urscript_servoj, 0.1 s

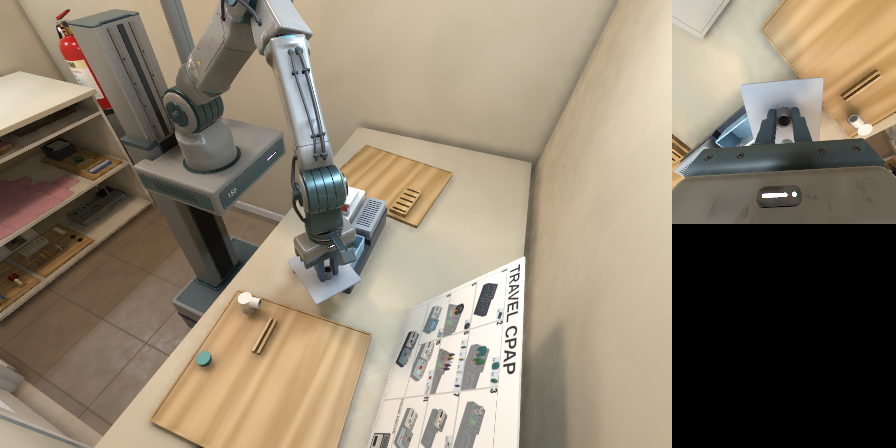R joints 2 42 -31 100 29 45 -14, 543 -213 120, 0 0 -100, -54 -84 0, 21. Torso joints 536. Base. Camera 749 -572 679, -32 63 -71, 90 43 -2
servoj([0.0309, 0.7417, -0.5332, 1.7428, 0.5050, 0.7928, -0.2408])
rq_move(207)
set_torso([0.536])
set_base([0.000, 0.000, 0.0000])

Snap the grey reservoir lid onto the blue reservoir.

servoj([-0.0156, 0.6720, -0.4642, 1.8427, 0.4365, 0.7338, -0.4028])
rq_move(219)
